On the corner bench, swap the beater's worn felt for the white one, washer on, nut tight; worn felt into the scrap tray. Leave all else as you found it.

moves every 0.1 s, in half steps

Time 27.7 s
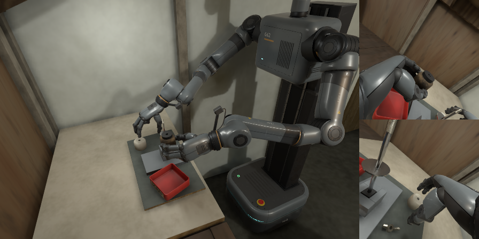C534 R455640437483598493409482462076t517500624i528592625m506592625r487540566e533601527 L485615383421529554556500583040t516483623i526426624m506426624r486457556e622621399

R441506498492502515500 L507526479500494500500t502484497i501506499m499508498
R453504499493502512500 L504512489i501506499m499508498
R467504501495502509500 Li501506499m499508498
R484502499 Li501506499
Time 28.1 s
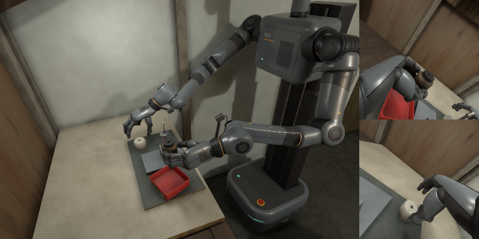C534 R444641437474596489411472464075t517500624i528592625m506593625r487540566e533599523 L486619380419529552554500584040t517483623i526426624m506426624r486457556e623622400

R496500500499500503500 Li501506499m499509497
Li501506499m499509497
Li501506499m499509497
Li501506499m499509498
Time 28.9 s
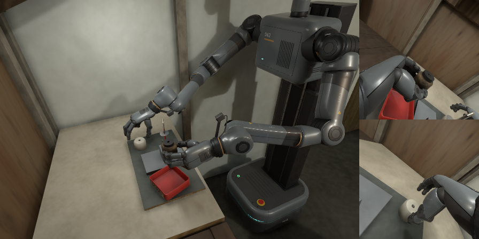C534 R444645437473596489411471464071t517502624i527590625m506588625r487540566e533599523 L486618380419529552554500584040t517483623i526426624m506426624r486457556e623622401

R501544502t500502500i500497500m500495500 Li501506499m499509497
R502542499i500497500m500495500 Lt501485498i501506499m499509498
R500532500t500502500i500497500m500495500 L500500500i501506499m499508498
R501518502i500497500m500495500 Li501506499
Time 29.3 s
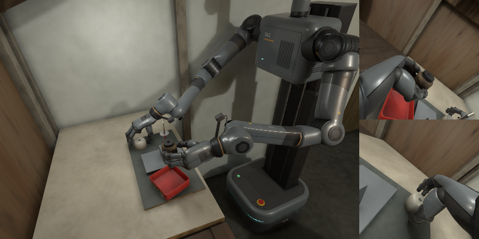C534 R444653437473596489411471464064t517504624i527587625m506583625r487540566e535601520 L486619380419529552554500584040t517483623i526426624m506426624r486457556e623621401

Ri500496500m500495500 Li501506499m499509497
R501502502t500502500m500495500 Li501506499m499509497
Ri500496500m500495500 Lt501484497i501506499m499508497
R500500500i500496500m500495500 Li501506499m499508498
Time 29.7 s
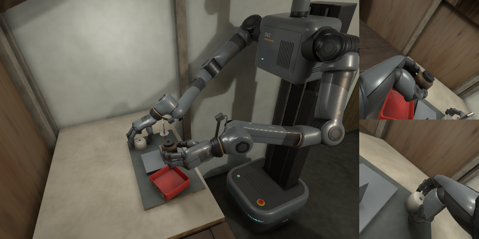C534 R444654437473596489411471464057t517506624i527582625m506577625r487540566e535601520 L486618380419529552554500584040t517483623i526426624m506426624r486457556e622621401

Rt500502500i500496500m500495500 Li501506499m499508498
Ri500495500m500498500 Li501506499m499508498
Rt500502500i500495500m500501500 Li501506499m499509497
Rt500497500i499494500 Li501506499m499509497
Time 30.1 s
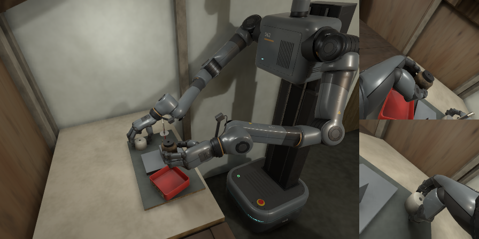C534 R444653437473596489411471464053t517507624i526577625m506575625r487540566e535601520 L486618380419529552554500584040t517483623i526426624m506426624r486457556e622621401

Ri499494500 Li501506499m499509497
Rt500502499i500498499m500497499 Li501506499m499508498
Rt500510500i500496499m500494499r500500498 Li501506499m499508498
Rt501516499i500494498m500492498r500500497 Li501506499m499508498
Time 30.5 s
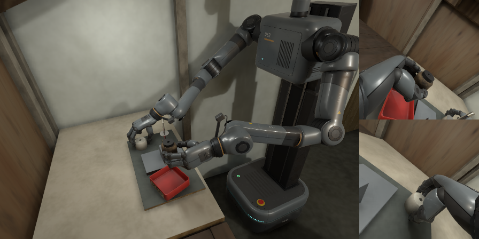C534 R444653437473596489411471464051t517506624i526574625m506573624r487540566e535601520 L486618380419529552554500584040t517483623i526426624m506426624r486457556e622621401

R504488498t501515499i499492498 Li501506499m499509497
R509472496t501516499i499490499m500492498r500500497 Li501506499m499509497
R514448493t501516499i499490499m500491498r500500497 Li501506499m499509497
R521426488t501517499i499490499m500491498 Li501506499m499508498
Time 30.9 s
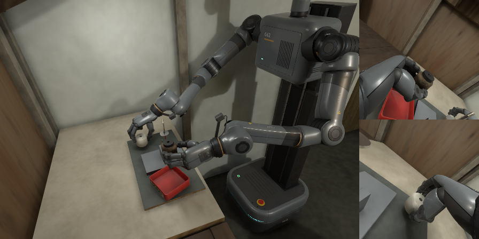C534 R446646436473596489411471464045t517509624i526571625m506570624r487540561e534601522 L486619380419529552554500584040t517483623i526426624m506426624r486457556e622621401

R524412486r500500497e483484515 Li501506499m499508498
R525406483e483480511 Li501506499m499508498
R526406485e484480504 Li501506499m499509497
R527404482r500501498e486478498 Li501506499m499509497
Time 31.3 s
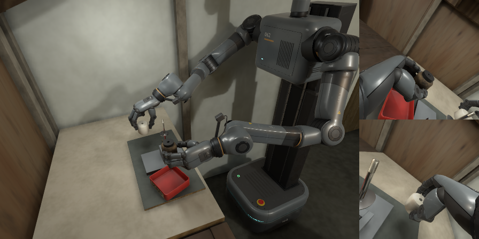C534 R452626432473596489411471464042t517510624i526569624m506568624r487540559e531598525 L486619380419529552554500584040t517483623i526426624m506426624r486457556e622622400

R528406484e486476494 Li501506499m499509497
R529406481e486474489 Li501506499m499508498
R534412479t500513499i500495499m500496499r500501499 Li501506499m499508498
R544418472 Li501506499m499508498
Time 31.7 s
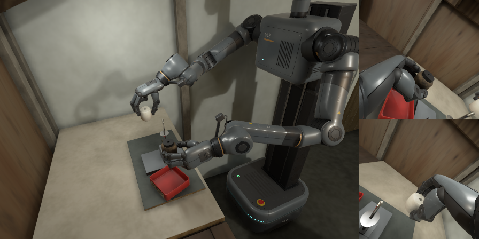C534 R458606427473596489411471465041t516511624i526569624m506568624r487542557e528592522 L486619380419529552554500584040t517482623i526426624m506426624r486457556e622622400

R553432467501492502500r500501499 Li501506500m499509498
R556452465501478502500t501515498i499492498m500492498r500501499 Li501506499m499509497
R554470464500472500500t501513499i499493499m500493499 Li501506499m499509497
R549484469502474499500 Li501507499m499509498
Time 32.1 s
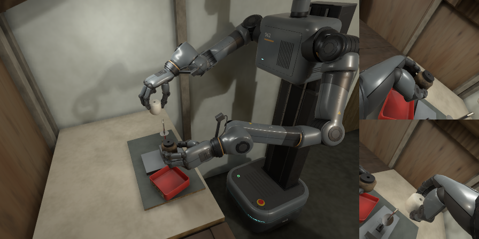C534 R470596420474596485418470452040t516511624i525568624m506567624r486543556e528590520 L486618380419529552554500584040t517482623i526426624m506426624r486457556e622622400

R542494472500480500500 Li501506499m499508498
R532500480500484500500t502513499 Li501506499m499509498
R519504488 Li501506499m499509497
R507502496499496498500 Li501506499m499509497
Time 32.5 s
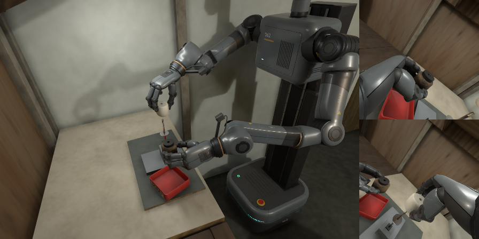C534 R476596415476596483423471444040t517511624i525568625m506567624r486543556e528591519 L486618380419529552554500584040t517482623i526426624m506426624r486457556e622622400

Li501506499m499509497
Li501506499m499509497
Li501506499m499508498
R497504499 Li501506499m499508498
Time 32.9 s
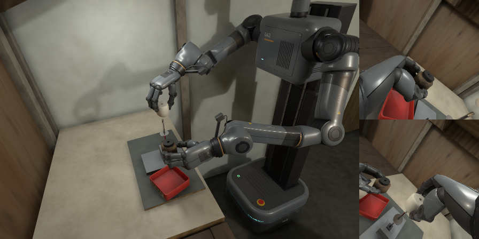C534 R476597416477596483423471443040t517511624i525568625m506567624r486543556e528591519 L486618380419529552554500584040t517482623i526426624m506426624r486457556e622622400

R495512498 Li501506499m499508498
R494520496 Li501506499m499509497
R496522497 Li501506499m499509497
R497522499 Li501506499m499509497
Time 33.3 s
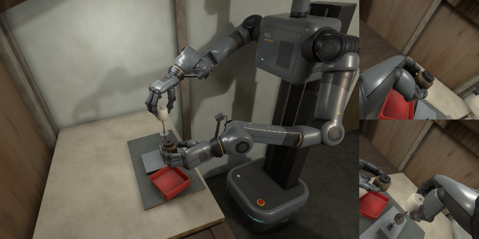C534 R475601415477596483423471443040t517511624i525568625m506567624r486543556e529592519 L486619380419529552554500584040t517482623i526426624m506426624r486457556e622622400

R499522498e501502506 Li501506499m499508498
R500516500 Li501506499m499508498
Li501506499m499508498
Li501506499m499509497
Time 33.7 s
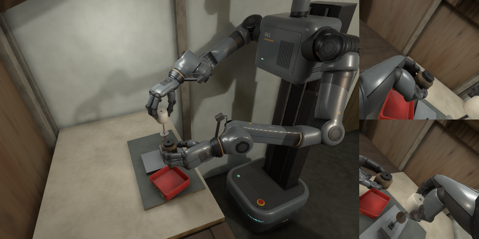C534 R475604415477596483423471443040t517511624i525568625m506567624r486543556e529593520 L486619380419529552554500584040t517482623i526426624m506426624r486457556e622621401

Li501506499m499509497
Li501506499m499509497
R500512500 Li501506499m499508498
R500532500 Li501506499m499508498
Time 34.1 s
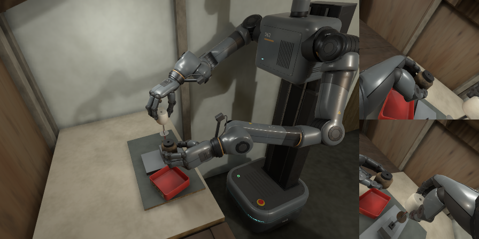C534 R475605415477596483423471443040t517511624i525568625m506567624r486543556e529593520 L486618380419529552554500584040t517482623i526426624m506426624r486457556e622621401

R500548500500502500500t500513499 Li501506499m499508498
R500552500 Li501506500m499509498
R500548500 Li501506499m499509497
R500540500 Li501507499m499509497
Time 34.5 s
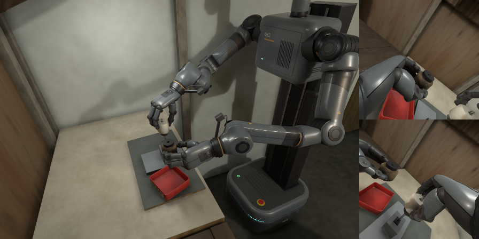C534 R475616415476596483423471444040t516511624i525568625m506567624r486543556e532597521 L486619380419529552554500584040t517482623i526426624m506426624r486457556e622621401

R501526502 Li501507499m499509498
Li501506499m499508498
Li501506499m499508498
Li501506499m499509497
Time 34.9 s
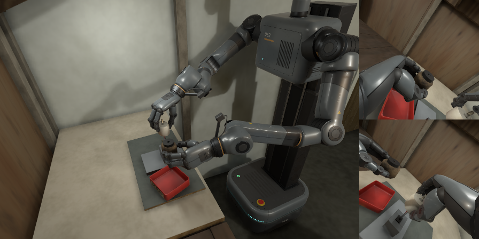C534 R475618415476596483423471444040t516511624i525568625m506567624r486543556e533598521 L486618380419529552554500584040t517482623i526426624m506426624r486457556e622621401

Ri500495499 Li501506499m499509497
Rt500506500i500498500m500497499 Li501506499m499509497
Rt500499500i500501500m500500501 Li501506499m499508498
Rm500501500 Li501506499m499508498
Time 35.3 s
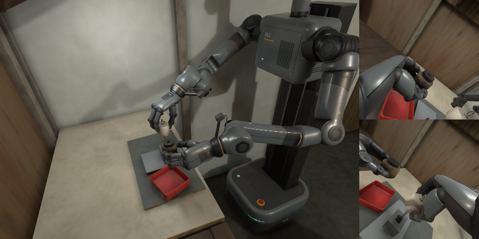C534 R475618415476596483423471444043t516509624i526569625m506568625r486543556e533598521 L486618380419529552554500584040t517482623i526426624m506426624r486457556e622621401

Rt500499500i500502500m500502500 Li501506499m499508498
Rt500499500i500502500m500502499 Li501506499m499509497
Rt500497500i500503500m500503500 Li501506499m499509497
Rt501493500i501513500m500513500r500498504 Li501506499m499509497
Rt501491499i501515500m500517500r500497506 Li501506499m499508498
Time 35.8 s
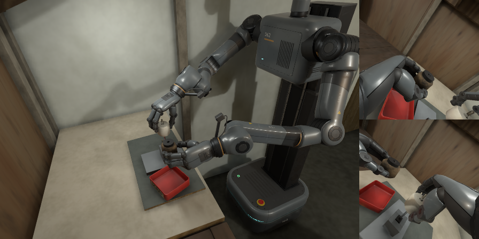C534 R475619415476596483423471444052t516505624i526575625m506573625r487542557e533598521 L486618380419529552554500584040t517482623i526426624m506426624r486457556e622621401

Rt500495500i501512500r500498508 Li501506499m499508498
Rt500501500 Li501506499m499508498
R500488500t500504500r500500504 Li501506499m499509497
R502472499t500506500 Li501506499m499509497
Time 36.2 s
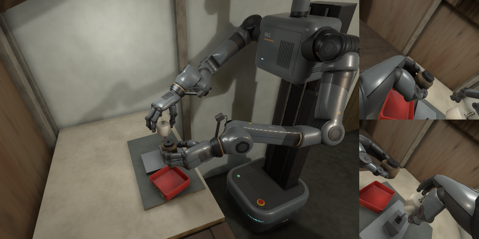C534 R475617415476596483423471444067t517503624i527586625m506587625r487540565e532598521 L486618380419529552554500584040t517482623i526426624m506426624r486457556e622621401

R502450499r500500502 Li501506499m499509497
R502434499 Li501506499m499508498
R505434484504498498500 Li501506499m499508498
R511448459505494493500e487454455 Li501506499m499508498
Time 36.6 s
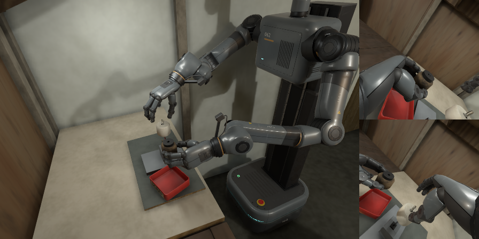C534 R475604412478596484423473443064t517506624i527586625m506587625r487540567e530593518 L486618380419529552554500584040t517482623i526426624m506426624r486457556e622621401

R516468438508494489500 Li501506499m499508497
R520488428510494488500e503448429 Li501506499m499509497
R524496421510492488500e505436428 Li501506499m499509498
R522498422510492488500e515434426 Li501506499m499508498
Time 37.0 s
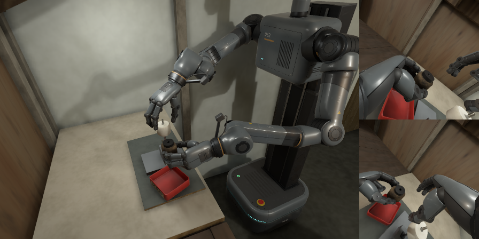C534 R480601397487599490424484437064t517506624i527586625m506587625r487540567e530581503 L486619380419529551554500584040t517482623i526426624m506426624r486457556e622622401

R520496428510492488500 Li501506499m499508498
R518498433508492489500 Li501506499m499509497
R515500445505494493500 Li501506500m499509498
R512500461504496496500e533452450 Li501506500m499509498
